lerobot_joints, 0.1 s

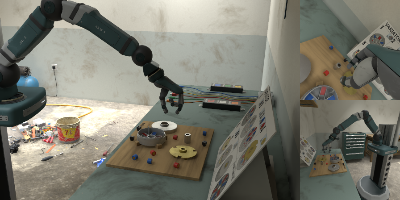R joints 2 36 88 20 0, 717 -7 962, -1 0 -100, 100 -3 -1, 15, tips 16 25 124, 16 67 125, 7 44 74. Torso joints 601. Base. Camera 773 -1189 1382, -11 95 -31, 99 12 0
{"j1.pos": 2.0, "j2.pos": 36.0, "j3.pos": 87.7, "j4.pos": 19.6, "j5.pos": 0.0, "grip.pos": 16, "thumb_x.pos": 15.5, "thumb_y.pos": 24.7, "thumb_z.pos": 124.0, "index_x.pos": 15.7, "index_y.pos": 66.7, "index_z.pos": 124.8, "middle_x.pos": 6.5, "middle_y.pos": 43.7, "middle_z.pos": 73.8, "t1.pos": 601.1, "forward.pos": 0.0, "left.pos": 0.0, "turn_left.pos": 0.0}

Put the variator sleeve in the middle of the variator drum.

{"j1.pos": 2.3, "j2.pos": 41.2, "j3.pos": 83.1, "j4.pos": 18.8, "j5.pos": -0.2, "grip.pos": 18, "thumb_x.pos": 15.5, "thumb_y.pos": 23.9, "thumb_z.pos": 124.4, "index_x.pos": 15.7, "index_y.pos": 69.7, "index_z.pos": 125.3, "middle_x.pos": 6.6, "middle_y.pos": 43.6, "middle_z.pos": 73.5, "t1.pos": 601.1, "forward.pos": 0.0, "left.pos": 0.0, "turn_left.pos": 0.0}
